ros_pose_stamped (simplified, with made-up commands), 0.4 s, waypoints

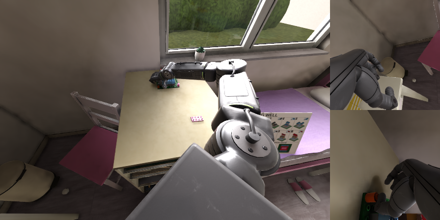R 613 -478 845, 29 -33 -90, 89 44 13, 11, tips 14 23 90, 15 56 91, 5 37 62, -8 34 55, -19 33 49. L 502 377 987, 0 -1 -100, -100 -10 0, 22, tips 14 -16 90, 13 -63 92, 5 -37 63, -8 -34 55, -18 -33 50. Base. Head -45 48. Camera 109 -56 1294, 47 -48 -74, -71 -71 0
right_pose: {position: {x: 0.6133, y: -0.4781, z: 0.8454}, orientation: {x: 0.526, y: 0.820, z: -0.061, w: 0.217}}
right_gripper: {position: 0.0109}
right_thumb: {thumb_x: 0.0139, thumb_y: 0.0228, thumb_z: 0.0903}
right_index: {index_x: 0.0146, index_y: 0.0558, index_z: 0.0914}
right_middle: {middle_x: 0.0055, middle_y: 0.0368, middle_z: 0.0623}
right_ring: {ring_x: -0.0085, ring_y: 0.0339, ring_z: 0.0548}
right_little: {little_x: -0.0185, little_y: 0.0335, little_z: 0.0486}
left_pose: {position: {x: 0.5024, y: 0.3771, z: 0.9872}, orientation: {x: 0.741, y: -0.672, z: 0.001, w: 0.004}}
left_gripper: {position: 0.0219}
left_thumb: {thumb_x: 0.0136, thumb_y: -0.0156, thumb_z: 0.0903}
left_index: {index_x: 0.0134, index_y: -0.0633, index_z: 0.0920}
left_middle: {middle_x: 0.0055, middle_y: -0.0368, middle_z: 0.0625}
left_ring: {ring_x: -0.0083, ring_y: -0.0337, ring_z: 0.0552}
left_little: {little_x: -0.0176, little_y: -0.0332, little_z: 0.0498}
base: {forward: 0.0000, left: 0.0000, turn_left: 0.000}
head: {pan: -0.788, tilt: 0.830}

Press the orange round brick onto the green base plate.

right_pose: {position: {x: 0.6120, y: -0.4781, z: 0.8327}, orientation: {x: 0.526, y: 0.820, z: -0.061, w: 0.217}}
right_thumb: {thumb_x: 0.0154, thumb_y: 0.0226, thumb_z: 0.0904}
right_index: {index_x: 0.0146, index_y: 0.0556, index_z: 0.0913}
right_middle: {middle_x: 0.0055, middle_y: 0.0369, middle_z: 0.0625}
right_ring: {ring_x: -0.0085, ring_y: 0.0340, ring_z: 0.0550}
right_little: {little_x: -0.0178, little_y: 0.0330, little_z: 0.0498}
left_pose: {position: {x: 0.5017, y: 0.3779, z: 0.9872}, orientation: {x: 0.741, y: -0.672, z: 0.001, w: 0.004}}
left_gripper: {position: 0.0223}
left_thumb: {thumb_x: 0.0143, thumb_y: -0.0151, thumb_z: 0.0900}
left_index: {index_x: 0.0130, index_y: -0.0633, index_z: 0.0919}
left_middle: {middle_x: 0.0055, middle_y: -0.0369, middle_z: 0.0619}
left_ring: {ring_x: -0.0083, ring_y: -0.0337, ring_z: 0.0551}
left_little: {little_x: -0.0182, little_y: -0.0332, little_z: 0.0493}
head: {pan: -0.787, tilt: 0.830}
